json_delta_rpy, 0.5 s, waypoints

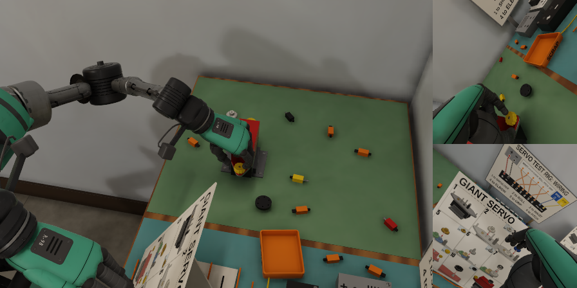R 486 -104 1053, 0 0 -100, 100 0 0, 96, tips 15 -12 123, 21 106 124, 4 106 125, -13 107 122, -28 104 102. L 612 310 877, 12 25 -96, -99 11 -9, 13, tips 15 -27 124, 15 -67 125, 6 -43 74, -10 -40 66, -21 -39 60. Base. Camera 727 -358 1645, -16 67 -72, 98 22 -1

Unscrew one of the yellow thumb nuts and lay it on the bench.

{"right": {"position": {"x": 0.5, "y": 0.1, "z": -0.2}}, "left": {"position": {"x": 6.7, "y": -21.2, "z": -8.3}, "rotation": {"roll": 0.0, "pitch": 0.1, "yaw": 0.0}, "thumb": {"thumb_x": 0.1, "thumb_y": 0.0, "thumb_z": 0.0}, "index": {"index_x": -0.2, "index_y": -0.9, "index_z": 0.6}, "middle": {"middle_x": 0.2, "middle_y": 0.1, "middle_z": -0.6}, "ring": {"ring_x": 0.0, "ring_y": 0.0, "ring_z": 0.1}, "little": {"little_x": 0.1, "little_y": 0.0, "little_z": -0.5}}}
